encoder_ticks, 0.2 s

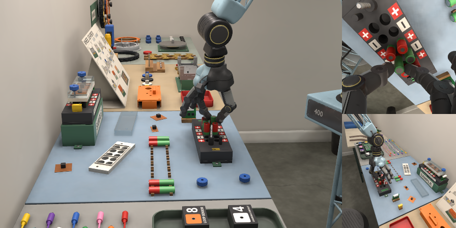R joints 26 15 0 134 -18 35 47, 432 -230 90, -11 -14 -98, 54 -84 6, 16, tips 0 -20 176, 30 95 176, 0 19 178, -30 96 176. Torso joints 477. Camera 1043 862 558, -37 -86 -35, -92 39 0
2340,2222,2051,3572,1842,2441,2587,16,0,-20,176,30,95,176,0,19,178,-30,96,176,477

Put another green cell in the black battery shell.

2341,2223,2052,3571,1843,2443,2585,16,0,-20,176,30,95,176,0,18,178,-30,95,176,477
